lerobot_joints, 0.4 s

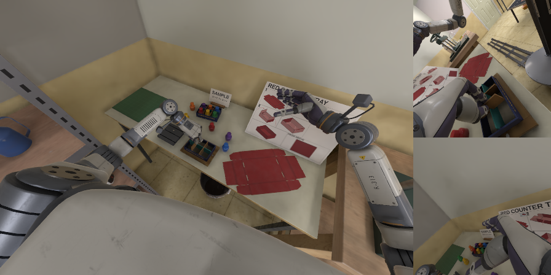R joints 31 40 -27 111 -105 38 -123, 572 -81 346, 3 96 -29, 100 -1 8, 96, tips 15 -12 123, 21 106 124, 4 106 125, -13 107 122, -28 104 102. L joints 22 40 -24 90 87 -83 -88, 480 222 69, 13 -15 -98, 22 97 -12, 0, tips 15 -39 124, 23 -53 126, 7 -53 125, -10 -42 56, -22 -41 51. Torso joints 772. Base. Camera 118 25 673, 54 20 -81, 35 -94 0
{"right_j1.pos": 30.7, "right_j2.pos": 40.4, "right_j3.pos": -26.9, "right_j4.pos": 111.0, "right_j5.pos": -105.2, "right_j6.pos": 37.6, "right_j7.pos": -123.4, "right_grip.pos": 100, "right_thumb_x.pos": 14.9, "right_thumb_y.pos": -12.0, "right_thumb_z.pos": 123.1, "right_index_x.pos": 21.1, "right_index_y.pos": 105.6, "right_index_z.pos": 124.2, "right_middle_x.pos": 3.9, "right_middle_y.pos": 106.3, "right_middle_z.pos": 125.3, "right_ring_x.pos": -12.6, "right_ring_y.pos": 106.7, "right_ring_z.pos": 121.6, "right_little_x.pos": -28.1, "right_little_y.pos": 104.4, "right_little_z.pos": 102.2, "left_j1.pos": 21.8, "left_j2.pos": 40.3, "left_j3.pos": -24.3, "left_j4.pos": 90.5, "left_j5.pos": 87.5, "left_j6.pos": -82.6, "left_j7.pos": -87.6, "left_grip.pos": 0, "left_thumb_x.pos": 15.4, "left_thumb_y.pos": -39.4, "left_thumb_z.pos": 123.6, "left_index_x.pos": 23.1, "left_index_y.pos": -52.6, "left_index_z.pos": 125.8, "left_middle_x.pos": 6.7, "left_middle_y.pos": -52.5, "left_middle_z.pos": 124.9, "left_ring_x.pos": -9.8, "left_ring_y.pos": -42.1, "left_ring_z.pos": 56.4, "left_little_x.pos": -21.7, "left_little_y.pos": -41.0, "left_little_z.pos": 51.5, "t1.pos": 771.8, "forward.pos": 0.0, "left.pos": 0.0, "turn_left.pos": 0.0}

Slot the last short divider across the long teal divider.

{"right_j1.pos": 30.9, "right_j2.pos": 40.3, "right_j3.pos": -27.0, "right_j4.pos": 110.7, "right_j5.pos": -105.2, "right_j6.pos": 37.7, "right_j7.pos": -123.5, "right_grip.pos": 100, "right_thumb_x.pos": 14.9, "right_thumb_y.pos": -12.0, "right_thumb_z.pos": 123.1, "right_index_x.pos": 21.1, "right_index_y.pos": 105.6, "right_index_z.pos": 124.3, "right_middle_x.pos": 3.9, "right_middle_y.pos": 106.3, "right_middle_z.pos": 125.3, "right_ring_x.pos": -12.6, "right_ring_y.pos": 106.7, "right_ring_z.pos": 121.6, "right_little_x.pos": -28.1, "right_little_y.pos": 104.3, "right_little_z.pos": 102.2, "left_j1.pos": 19.5, "left_j2.pos": 40.2, "left_j3.pos": -23.8, "left_j4.pos": 90.4, "left_j5.pos": 86.9, "left_j6.pos": -80.0, "left_j7.pos": -90.8, "left_grip.pos": 0, "left_thumb_x.pos": 16.4, "left_thumb_y.pos": -51.4, "left_thumb_z.pos": 119.6, "left_index_x.pos": 21.6, "left_index_y.pos": -45.4, "left_index_z.pos": 123.2, "left_middle_x.pos": 5.9, "left_middle_y.pos": -46.2, "left_middle_z.pos": 121.9, "left_ring_x.pos": -10.8, "left_ring_y.pos": -43.1, "left_ring_z.pos": 55.4, "left_little_x.pos": -21.7, "left_little_y.pos": -42.0, "left_little_z.pos": 50.5, "t1.pos": 771.7, "forward.pos": 0.0, "left.pos": 0.2, "turn_left.pos": 0.0}
